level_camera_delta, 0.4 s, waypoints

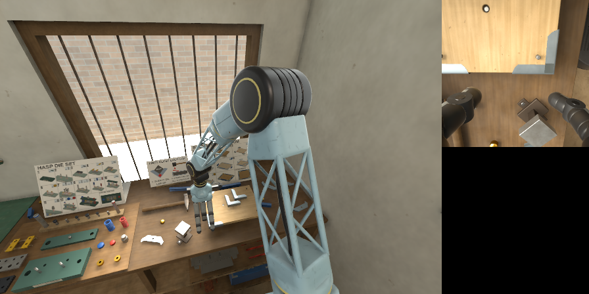R -91 737 550, 1 100 0, 19 0 -98, 89, tips 0 -57 176, 30 125 157, 0 55 178, -30 123 158. Base. Head -12 33. Camera 871, 0 55 83, 100 0 0

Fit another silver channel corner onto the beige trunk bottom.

R554483517500554500501t500500500i500500500m500500500r500502499 B500500500
